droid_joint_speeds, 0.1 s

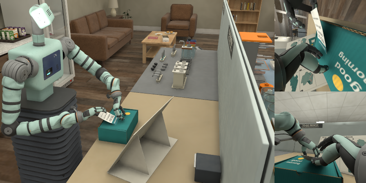R joints -8 17 -25 117 28 -3 24, 414 -70 146, 56 74 -38, 72 -20 67, 36, tips 14 12 103, 18 60 105, 3 60 105. L joints 46 24 -46 94 59 -66 -23, 517 -9 99, 53 4 -84, -2 100 4, 35, tips 13 -16 104, 17 -64 105, 4 -63 105. Torso joints 281. Base. Camera 947 -1302 878, -23 88 -41, 97 25 -1

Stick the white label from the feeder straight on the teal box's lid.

[-0.06, 0.10, 0.16, 0.23, 0.19, -0.32, 0.20, 0.37, -0.003, -0.033, -0.001, 0.000, 0.028, 0.000, 0.000, 0.029, 0.000, -0.12, 0.09, -0.02, 0.46, -0.09, -0.26, 0.35, 0.56, 0.000, 0.000, 0.000, 0.000, 0.000, 0.000, 0.000, 0.000, 0.000, 0.000, 0.000, 0.000, 0.00]
